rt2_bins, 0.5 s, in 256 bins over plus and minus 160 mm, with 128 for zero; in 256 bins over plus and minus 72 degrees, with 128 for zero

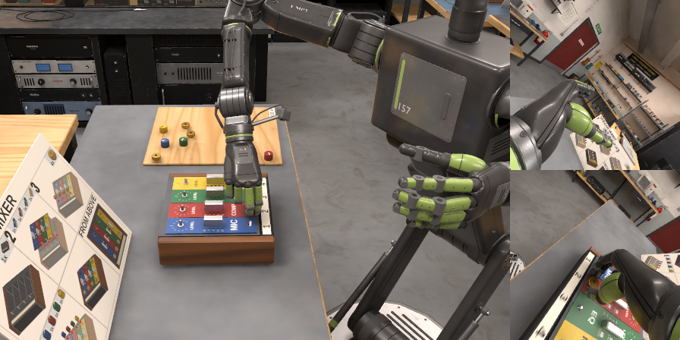R 433 -144 89, -2 1 -100, 43 90 0, 25, tips 15 27 125, 24 68 125, 6 66 125, -10 40 66, -21 40 59. L 469 256 419, 63 -77 9, -76 -64 -13, 96, tips 15 12 123, 21 -106 124, 4 -106 125, -13 -107 122, -28 -104 102. Base. Camera 951 600 782, -48 -68 -55, -82 57 2

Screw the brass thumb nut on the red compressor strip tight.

0 128 126 128 128 127 194 203 128 125 128 128 121 128 128 127 128 128 128 128 128 128 128 128 127 128 128 128 128 0 128 128 128 128 128 128 128 128 128 128 128 128 128 128 128 128 128 128
